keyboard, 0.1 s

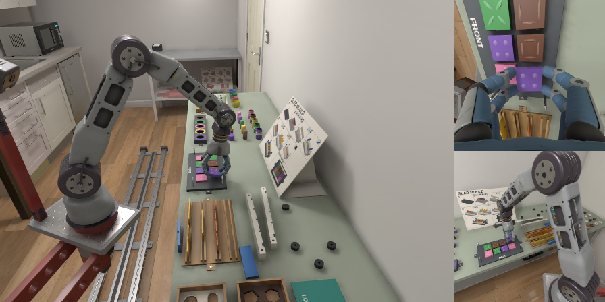R -58 657 968, -17 99 -1, 98 17 9, 40, tips 18 -28 146, 18 28 146, -18 27 146, -18 -28 146. Base. Camera 708, -1 50 86, 100 1 0

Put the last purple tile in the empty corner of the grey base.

> x15
